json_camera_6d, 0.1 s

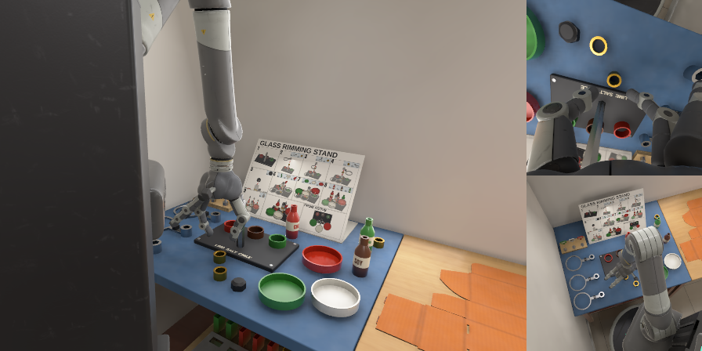R -118 151 892, -5 96 28, -95 -13 28, 48, tips 0 -39 176, 30 125 156, 0 32 178, -30 125 156. Base. Camera 499, 5 -96 -29
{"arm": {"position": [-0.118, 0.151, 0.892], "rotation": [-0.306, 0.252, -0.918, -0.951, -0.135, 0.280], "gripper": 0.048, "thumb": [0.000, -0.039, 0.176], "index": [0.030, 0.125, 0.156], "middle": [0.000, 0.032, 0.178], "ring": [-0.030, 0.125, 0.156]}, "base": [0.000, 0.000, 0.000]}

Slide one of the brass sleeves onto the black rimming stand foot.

{"arm": {"position": [-0.119, 0.160, 0.894], "rotation": [-0.303, 0.259, -0.917, -0.952, -0.133, 0.277], "gripper": 0.026, "thumb": [0.000, -0.028, 0.173], "index": [0.030, 0.119, 0.162], "middle": [0.000, 0.013, 0.172], "ring": [-0.030, 0.119, 0.161]}, "base": [0.000, 0.000, 0.000]}
